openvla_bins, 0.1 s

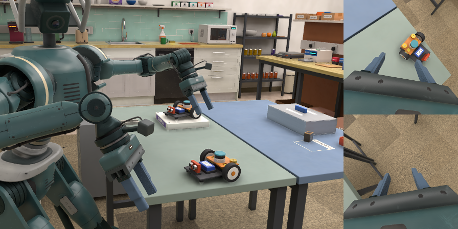R -52 168 735, 47 87 15, -19 26 -95, 58. L 120 -21 1322, 43 90 -4, -54 22 -82, 80. Base. Camera 535, 3 -96 -27

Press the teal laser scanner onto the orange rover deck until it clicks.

done
